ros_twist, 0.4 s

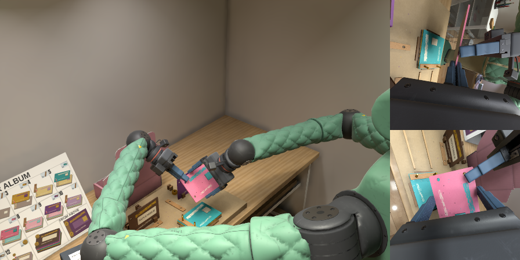R 696 202 1002, 48 50 -72, 72 24 65, 99. L 723 250 1021, -59 -54 -60, -61 -19 77, 2. Camera -368 818 1942, 75 -42 -51, -50 -87 -2

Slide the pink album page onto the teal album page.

right_twist: {linear: {x: 0.001, y: 0.001, z: -0.002}, angular: {x: 0.00, y: 0.00, z: 0.00}}
right_gripper: {position: 0.089}
left_twist: {linear: {x: 0.000, y: 0.000, z: 0.000}, angular: {x: -0.01, y: -0.01, z: 0.00}}
left_gripper: {position: 0.025}
